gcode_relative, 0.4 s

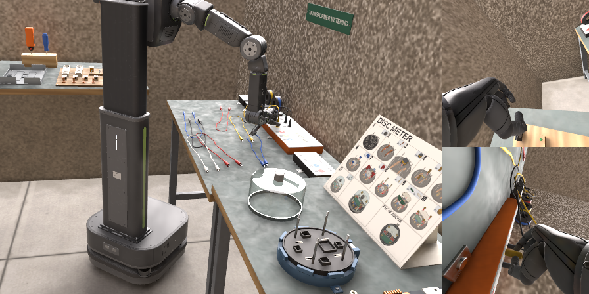R 277 -596 53, 60 -67 -45, 79 58 19, 0, tips 11 30 89, 15 47 91, 5 38 52, -9 36 47, -19 35 43. L 393 347 350, 0 0 -100, -99 17 0, 11, tips 15 -23 91, 14 -56 92, 5 -37 63, -9 -34 56, -18 -33 50. Base. Camera -1531 -1152 731, 83 39 -40, 46 -89 8

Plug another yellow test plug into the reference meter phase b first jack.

T1 G91 G1 X-1.1 Y0.6 Z-3.4 A0.1 B-0.5 C0.0 S0.0
T1 M100 (thumb) 1.8 4.4 -4.2
T1 M100 (index) 1.8 -3.1 -5.2
T2 G91 G1 X-0.3 Y0.7 Z-0.1 A0.0 B0.0 C0.0 S11.0
